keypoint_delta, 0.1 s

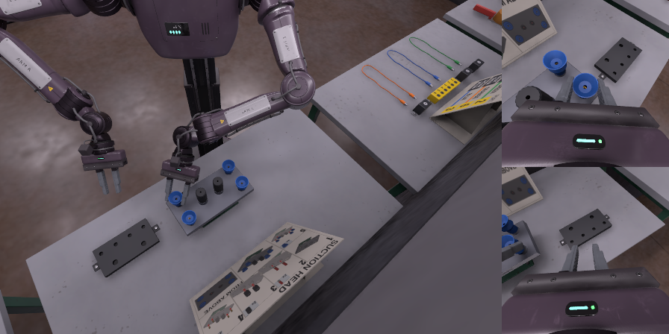R -391 764 320, 12 68 -73, -99 0 -16, 26. L -196 796 305, -19 65 -74, -97 -1 24, 43. Base. Camera 923, 6 88 48, 100 -6 0

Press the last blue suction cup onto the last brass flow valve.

R500500500 L500509500510500497491499501 B500500500
